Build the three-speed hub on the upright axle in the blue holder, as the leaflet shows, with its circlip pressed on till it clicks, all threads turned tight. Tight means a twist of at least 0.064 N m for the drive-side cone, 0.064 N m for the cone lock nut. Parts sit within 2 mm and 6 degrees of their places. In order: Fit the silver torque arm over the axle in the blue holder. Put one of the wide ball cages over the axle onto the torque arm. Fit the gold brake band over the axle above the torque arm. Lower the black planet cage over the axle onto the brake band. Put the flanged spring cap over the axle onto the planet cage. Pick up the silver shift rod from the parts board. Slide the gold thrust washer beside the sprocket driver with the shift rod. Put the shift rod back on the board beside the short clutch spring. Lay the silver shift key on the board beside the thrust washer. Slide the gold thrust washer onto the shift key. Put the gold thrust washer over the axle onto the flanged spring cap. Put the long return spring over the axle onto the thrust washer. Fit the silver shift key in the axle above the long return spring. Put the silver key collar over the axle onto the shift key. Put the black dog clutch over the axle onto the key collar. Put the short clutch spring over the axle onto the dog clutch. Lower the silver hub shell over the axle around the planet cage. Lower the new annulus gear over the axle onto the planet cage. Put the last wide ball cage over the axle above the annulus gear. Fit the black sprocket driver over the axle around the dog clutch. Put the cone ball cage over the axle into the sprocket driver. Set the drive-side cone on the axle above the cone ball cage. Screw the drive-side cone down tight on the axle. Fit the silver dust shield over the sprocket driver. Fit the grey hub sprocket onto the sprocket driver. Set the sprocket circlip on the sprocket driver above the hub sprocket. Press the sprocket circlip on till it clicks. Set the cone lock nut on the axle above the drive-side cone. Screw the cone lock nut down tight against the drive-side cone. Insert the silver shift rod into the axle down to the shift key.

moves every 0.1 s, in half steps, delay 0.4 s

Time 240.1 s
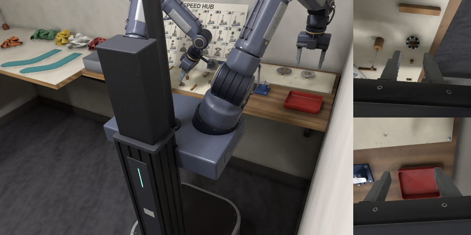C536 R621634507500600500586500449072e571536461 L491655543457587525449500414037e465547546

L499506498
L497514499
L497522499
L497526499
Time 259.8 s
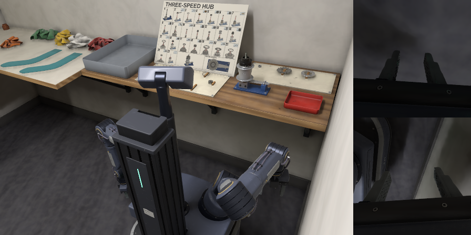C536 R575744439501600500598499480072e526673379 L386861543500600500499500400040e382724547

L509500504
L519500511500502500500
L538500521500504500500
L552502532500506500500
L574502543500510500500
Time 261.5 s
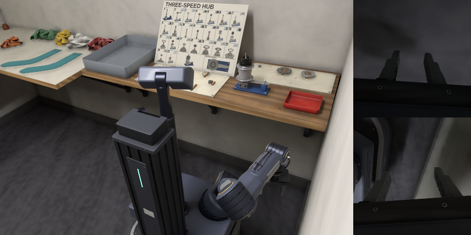C536 R576745439501600500598499480072e526673379 L432862566500600500479500402040e428726575

L599504488500514500500e602502484
L588504480500514500500e588508480
L584506471500512500500e588506475
L578508463500512500500
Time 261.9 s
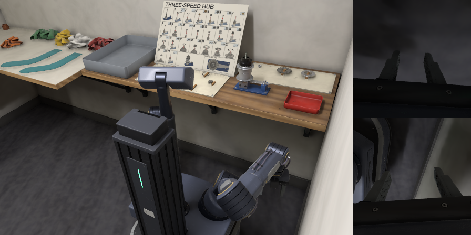C536 R576745439501600500598499480072e526673379 L454863568500600500470500405040e453727576

L573504463502512499500
L569508460500512500500
L569506460499512498500
L559506466499510498500
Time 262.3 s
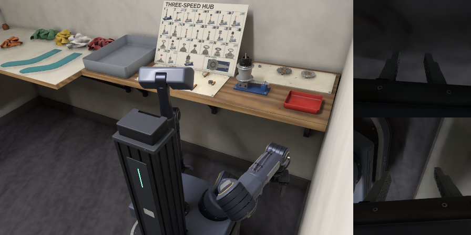C536 R575745439500600500598500480072e526673379 L473864564500600500461499408040e473728572

L546504472500508500500
L533502481
L520502487500504500500
hold
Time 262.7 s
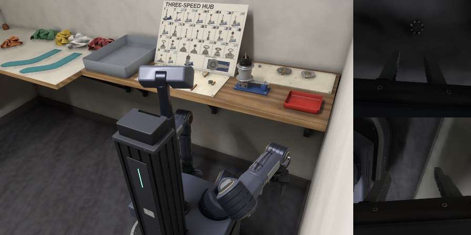C536 R576745438500600500598499480072e526672379 L488866556500600500453500412040e489729565

hold
hold
hold
L500504500
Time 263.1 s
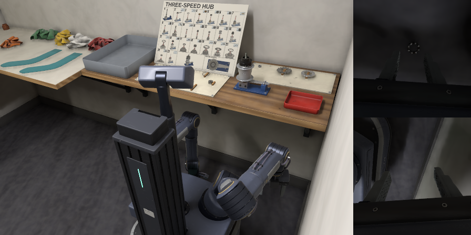C536 R576745439500600500598500480072e526672379 L495867552500600500450500414040e497730559

L500512500
L497522499
L495528498
L495528498
L497524499502500499500
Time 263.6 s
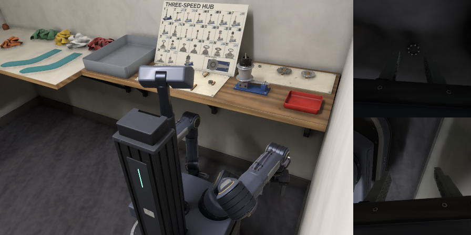C536 R576745439500600500598500480072e526672379 L496867551500600500449500414040e497730559

L498520501
L500514500
L500508500
L500504500
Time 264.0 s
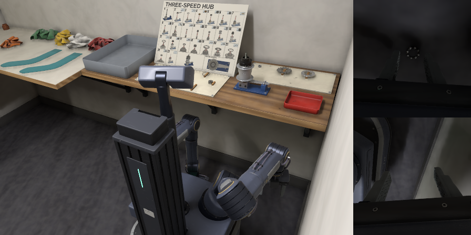C536 R576745439500600500598500480072e526672379 L495872551500600499449499414040e496736560

hold
hold
hold
L500500500
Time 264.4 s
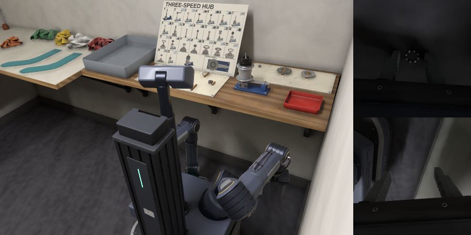C536 R576745439500600500598500480072e526672379 L495875551500600500449500414040e496739559

L500502500
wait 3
L500500500
L502498499
L502498499500500500496
hold
L500498500
L500498500
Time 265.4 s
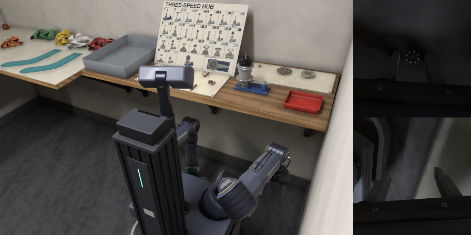C536 R576745439500600500598500480072e526672379 L495876551500600500449500414040e496739559

hold
L500500500500500500496
L500500500500500500496
L500498500500500500496
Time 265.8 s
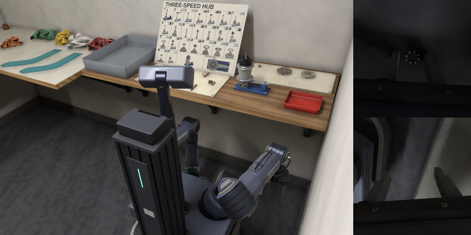C536 R576745439500600500598500480072e526672379 L495876551500600500449500414040e496739559

L500498500500500500496
L500498500500500500496
L500500500500500500496
L500500500499500498496
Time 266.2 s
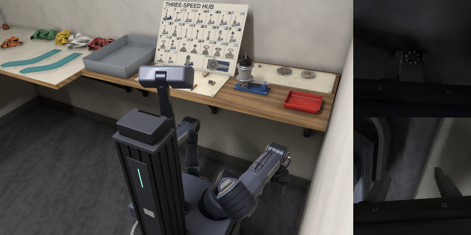C536 R576745439500600500598500480072e526672379 L495875551500600500449500414029e496739559

hold
L500500500500500500496
hold
hold
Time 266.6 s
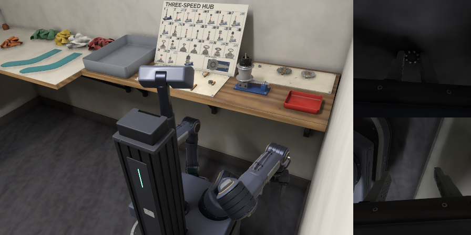C536 R576745439500600500598500480072e526672379 L495875551500600500449500414024e496739559

hold
L500496500
L500492500
L500480500
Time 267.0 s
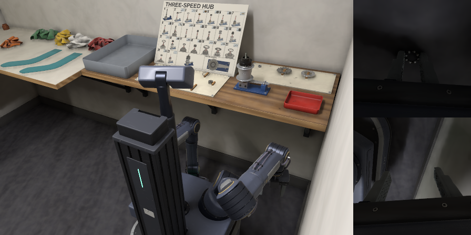C536 R576745439500600500598500480072e526672379 L495875551500600500449500414024e496739559

L500470500
L500460500
L500456500
L500462500
L500474500
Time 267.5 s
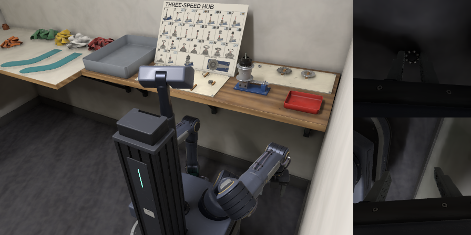C536 R576745439500600500598500480072e526672379 L495873551500600500449500414024e496737559

hold
hold
hold
hold
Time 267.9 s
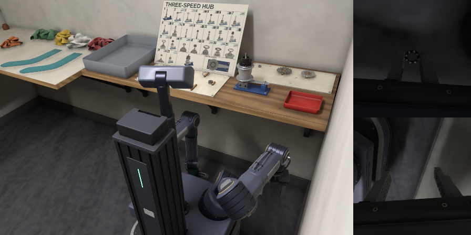C536 R576745439500600500598500480072e526672379 L495865551500600500449500414024e496729560

L493498504
L483498511502498499500
L469496518502494499500e458502528
L455496527500492500500
L439496535500490500500
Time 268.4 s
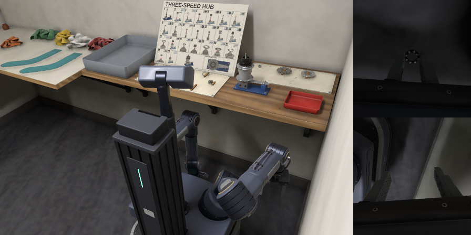C536 R576745439500600500598500480072e526672379 L495864551500600500449500414024e496728560

L429494545500488500500
L418496546500486500500
L414494546500486500500
L409496537500486500500
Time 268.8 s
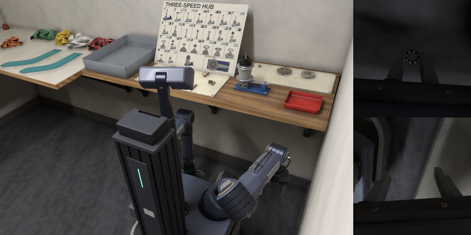C536 R576745439500600500598500480072e526673379 L488864555500600500453500412024e489728564

L403496529500484500500
L393496519500484500500
L393496510500486500500
L386496502500486500500
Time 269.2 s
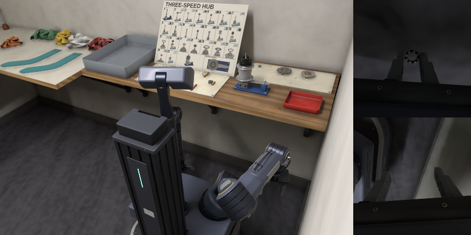C536 R576745439500600500598500480072e526673379 L471863564500600500461500408024e472727572

L381496496500486500500
L380496489500486500500
L387496481500486500500
L389496471500486500500
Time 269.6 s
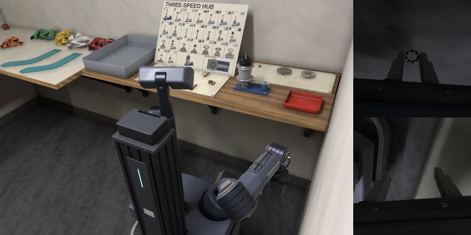C536 R575745439500600500598500480072e526673379 L450862568500600500471500404024e450726576

L392498461500486500500e377498457
L394498451502486499500
L395498444502486499500
L403496442500488500500
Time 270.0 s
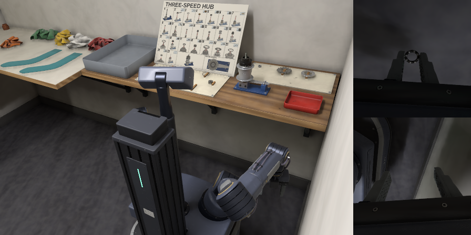C536 R575745439501600500598500480072e526673379 L426862565500600500481500402024e425725574

L406496443500488500500
L416498451500490500500
L432498458500492500500
L454498472501494502500
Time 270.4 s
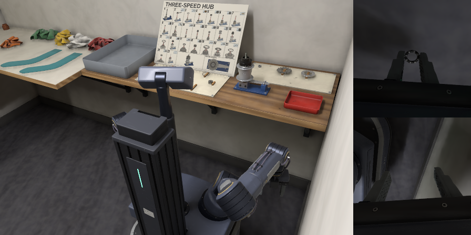C536 R575745439501600500598499480072e526673379 L404861554501600500491500400024e400725563

L471498483501496502500
L487500491
hold
hold
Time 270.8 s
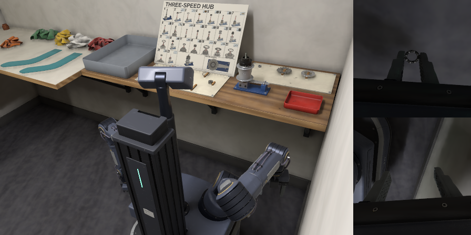C536 R575745438501600500598499480072e526673379 L389861545501600500497500400024e385724550

L501498502
hold
hold
hold
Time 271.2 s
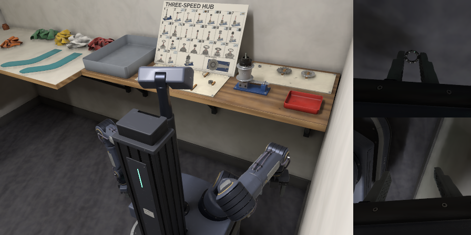C536 R575745438501600500598499480072e526673379 L386861543500600500499500400024e382724547

hold
L498498501
hold
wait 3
R500494500 L500494500
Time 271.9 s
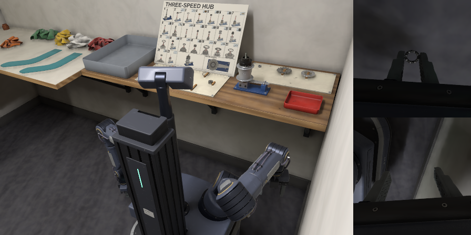C536 R575745439501600500598499480072e526673379 L386861543500600500499500400024e382724547

R500488500e500486500 L500486500e500488500
R502480499e501476502 L500478500e500478500
R502474499e501468502 L500472500e500474500
R500468500e500466500 L502466499e500468500
R500460500e500460500 L500460500e500460500
R500454500e500458500 L500454500e500456500
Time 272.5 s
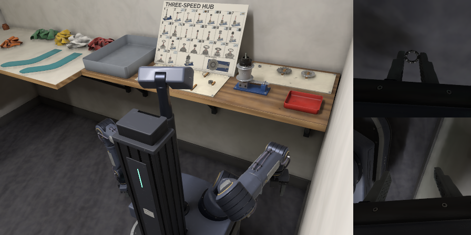C536 R575743439501600500598499480072e526672379 L386860543500600500499500400024e382723547

R502448499e500458500 L500448500e500448500
R502446499e499458498 L500444500e502444499
R502454499e500458500 L500452500e500452500
R500456500e500456500 L500454500e500456500
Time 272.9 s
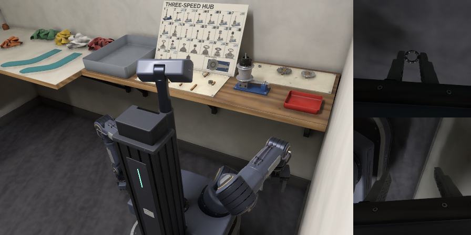C536 R575737439501600500598499480072e526665379 L386853543500600500499500400024e382716547

R500458500e501454502 L500456500e500458500
R500456500e500454500 L500456500e500456500
R502454499e500454500 L502452499e500454500
R502452499e500454500 L502452499e500452500
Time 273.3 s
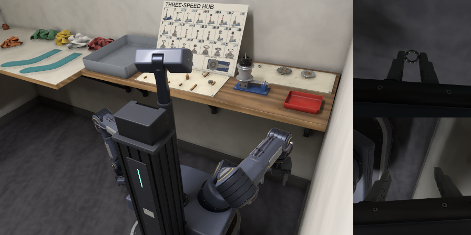C536 R575726439501600500598499480072e526657379 L386842543500600500498500400024e382706547

R502456499e500454500 L500454500e500456500
R500456500e500454500 L500456500e500456500
R500454500e500454500 L500452500e500454500
R500454500e500454500 L500454500e500454500
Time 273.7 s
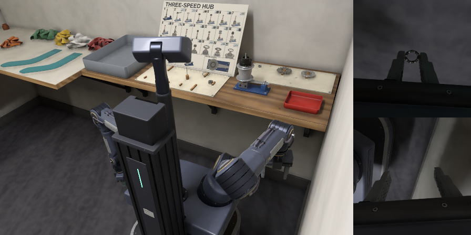C536 R575717439501600500598499480072e526647379 L386833543500600500499500400024e382696547

R502454499e500454500 L500452500e500454500
R502456499e500456500 L500456500e500456500
R502456499e500456500 L500454500e500456500
R500456500e500456500 L500454500e500456500
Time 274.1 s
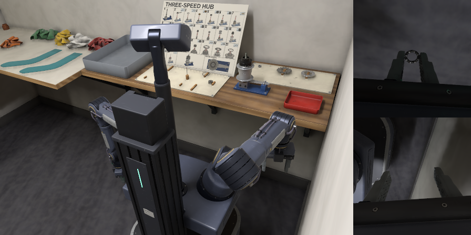C536 R575708439501600500598499481072e526638379 L386824543500600500499500400024e382687547

R500456500e500454500 L500454500e500454500
R500456500e500454500 L500456500e500456500
R500456500e500456500 L502454499e500456500
R502456499e500456500 L500454500e500454500
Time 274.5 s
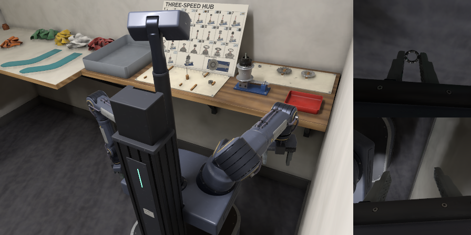C536 R575698438501600500598499480072e526629379 L386815543500600500499500400024e382678547

R502456499e500456500 L500456500e500456500
R502454499e500456500 L500454500e500456500
R500456500e500456500 L500454500e500456500
R500458500e500456500 L500456500e500458500
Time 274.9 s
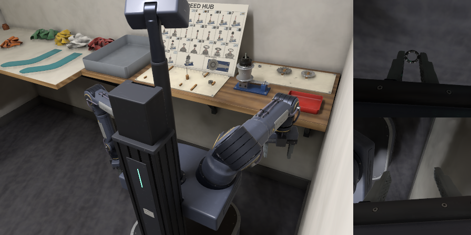C536 R575689439501600500598499480072e526619379 L386805543500600500499500400024e382669547

R500458500e500456500 L502456499e500458500
R502454499e500456500 L502454499e500454500
R502458499e500456500 L500456500e500456500
R502458499e500456500 L500458500e500458500
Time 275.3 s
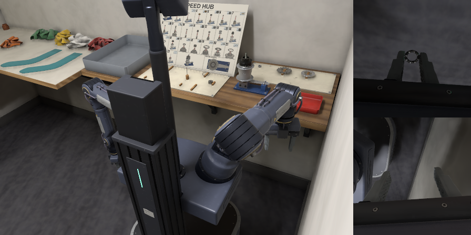C536 R575679439501600500598499480072e526608379 L386795543500600500499500400024e382658547

R502456499e500456500 L500454500e500456500
R502454499e500456500 L500452500e500454500
R500456500e500456500 L500454500e500456500
R500458500e500456500 L500456500e500458500
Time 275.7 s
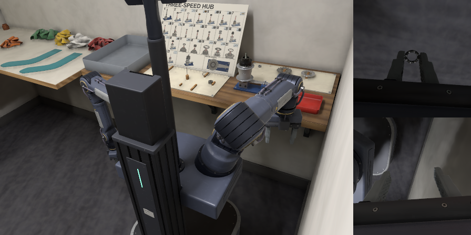C536 R575671439501600500598499480072e526602379 L386788543500600500499500400024e382651547

R500458500e500456500 L500458500e500458500
R502456499e500456500 L502456499e500458500
R502454499e500456500 L502454499e500456500
R502456499e500456500 L500454500e500454500
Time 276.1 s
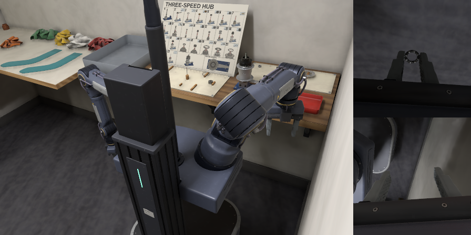C536 R575662439501600500598499480072e526593379 L386778543500600500499500400024e382642547

R500462500e500458500 L500460500e500462500
R502466499e503456501 L500464500e498466501
R502474499e503458501 L502472499e498474501
R502480499e501472502 L500480500
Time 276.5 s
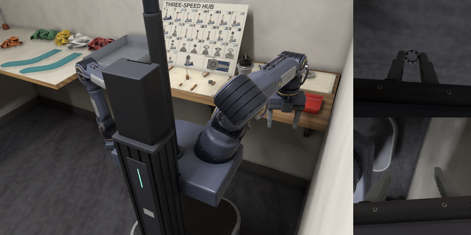C536 R575653439501600500598499480072e526583379 L386769543500600500499500400024e382633547

R500488500e500486500 L500486500
R500494500e500496500
hold
hold
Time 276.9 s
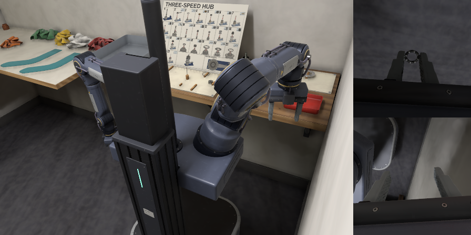C536 R575646439501600500598499480072e526575379 L386763543500600500499500400024e382626547

R502498499
R502490499e500492500 L500490500e500490500
R502474499e500476500 L500474500e500476500
R502458499e500462500 L500456500e500458500
R502446499e499456498 L502444499e500446500
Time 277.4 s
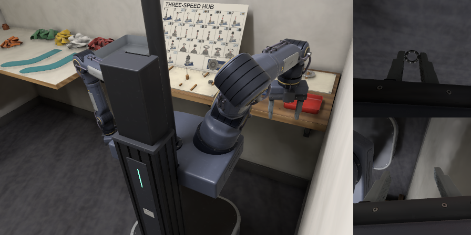C536 R575645439501600500598499480072e526573379 L386761543500600500499500400024e382624547

R499446498e497456499 L502446499e500446500
R500450500e500454500 L500450500e500450500
R502452499e500452500 L500450500e500452500
R502454499e500454500 L502452499e500452500
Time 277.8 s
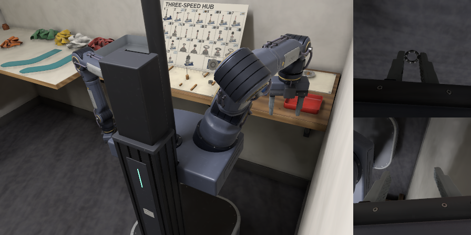C536 R575639439501600500598499480072e526567379 L386755543500600500499500400024e382617547

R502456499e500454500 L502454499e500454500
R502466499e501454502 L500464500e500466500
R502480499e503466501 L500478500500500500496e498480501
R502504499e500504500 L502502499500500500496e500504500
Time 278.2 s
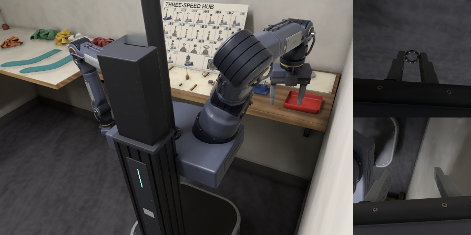C536 R575629439501600500598499480072e526559379 L386746543500600500499500400024e382609547

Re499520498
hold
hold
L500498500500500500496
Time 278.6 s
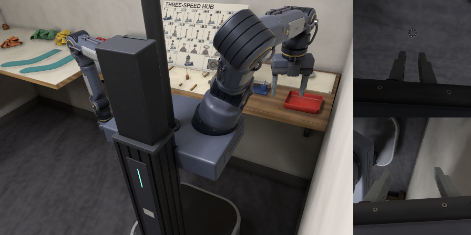C536 R575622439501600500598499480072e526551379 L386738543500600500499500400020e382602547

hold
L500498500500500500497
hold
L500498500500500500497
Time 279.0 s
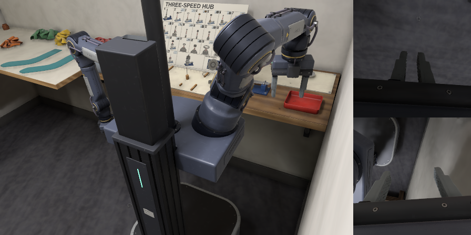C536 R575623439501600500598499480072e526553379 L386740543500600500499500400016e382603547

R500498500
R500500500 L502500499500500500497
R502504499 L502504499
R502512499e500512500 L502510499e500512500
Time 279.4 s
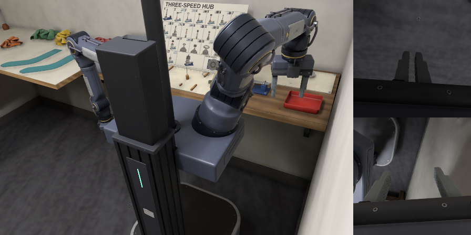C536 R575624439501600500598499480072e526553379 L386740544500600500499500400009e382603547

R502520499e500522500 L500518500e500520500
R500528500e499532498 L500526500e500528500
R502532499e499536498 L500532500e500532500
R502542499e500542500 L502540499e500542500
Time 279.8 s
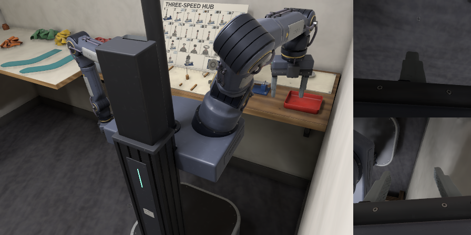C536 R575624439501600500598499480072e526553379 L386740544500600500499500400000e382604547

R502548499e498544501 L502548499e500548500
R500552500e501542502 L500552500e500554500
R500552500e500542500 L500552500e500552500
R502548499e500544500 L500546500e500548500
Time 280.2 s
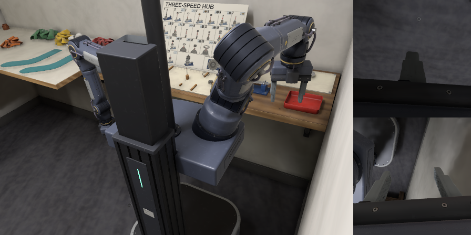C536 R575629439501600500598499480072e526558379 L386745544500600500498500400000e382609547

R502544499e500546500 L502542499e500544500
R502546499e500546500 L500546500e500546500
R500544500e499546498 L500542500e500544500
R500544500e500546500 L500544500e500544500
